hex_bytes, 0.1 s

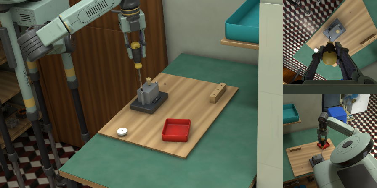R -105 748 1516, 0 100 0, 96 0 26, 31. Base. Camera 1008, -6 52 85, 99 11 0

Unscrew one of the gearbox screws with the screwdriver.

7FC81480081580B52AFFF800800800
